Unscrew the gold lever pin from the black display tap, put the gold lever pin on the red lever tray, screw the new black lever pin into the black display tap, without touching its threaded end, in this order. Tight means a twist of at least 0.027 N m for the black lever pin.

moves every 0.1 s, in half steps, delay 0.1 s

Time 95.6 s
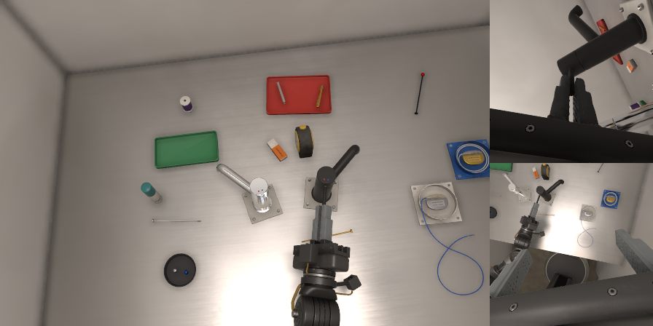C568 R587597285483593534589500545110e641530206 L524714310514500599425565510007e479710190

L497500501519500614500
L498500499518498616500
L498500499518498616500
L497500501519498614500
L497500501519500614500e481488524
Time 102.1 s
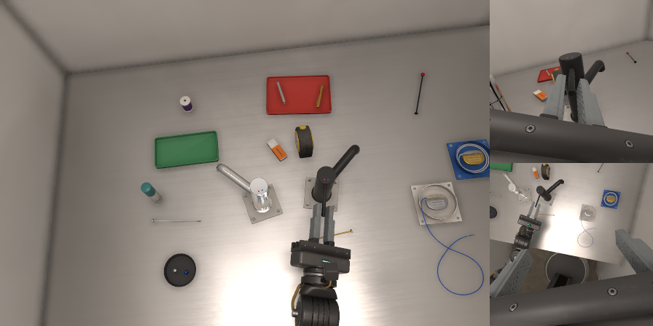C568 R587597285483593534589500545110e641530206 L523714310513500599593535487016e488713184

hold
hold
L500502500500500500483
L498502499
hold
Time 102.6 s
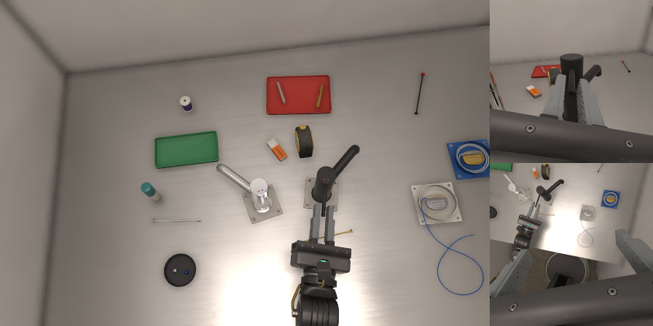C568 R587597285483593534589500545110e641530206 L524714311513500599596525487015e494714182

hold
hold
hold
L498500499501500513500
L498500499509500551500
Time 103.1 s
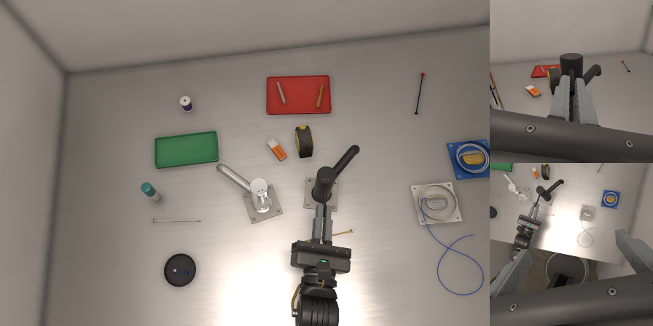C568 R587597285483593534589500545110e641530206 L524714310514500599596526487007e494714182

L498500499514500591500
L498500499519500610500
L498500499518500616500
L498500499519498614500e466492518
L498500499518498616500
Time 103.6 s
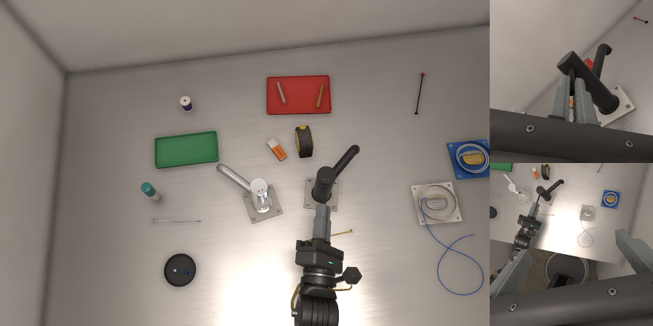C568 R587597285483593534589500545110e641530206 L524714311514500599548587493007e489713184

L498500499519500614500
L498500499518500616500
L498500499518498616500
L498500499518498616500e471492522
L498500499517498614500
